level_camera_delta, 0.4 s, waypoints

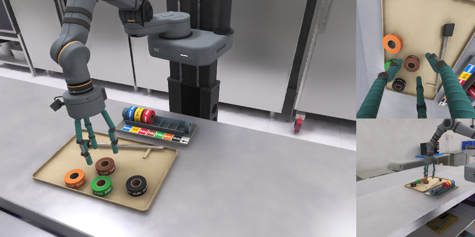R -252 531 602, 8 99 -12, -57 14 81, 77. Base. Camera 592, -2 57 82, 100 3 0

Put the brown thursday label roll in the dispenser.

R501527499499500500500 B500500500
